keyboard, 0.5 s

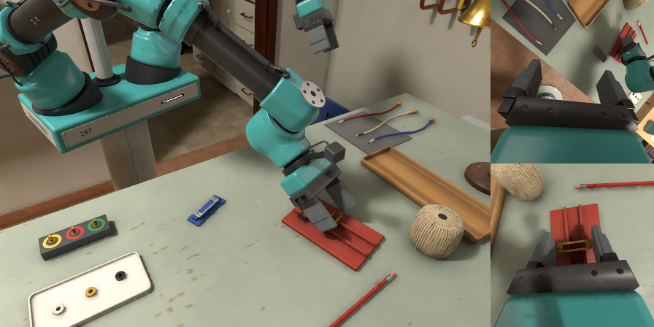R 162 443 430, 59 60 -54, -68 0 -74, 60. L 187 269 797, 35 83 -44, -41 -29 -86, 94. Camera 1289, 0 61 79, 100 0 0

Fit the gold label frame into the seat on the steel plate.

R> a8 r25 w79 i1 e6 j1 x3
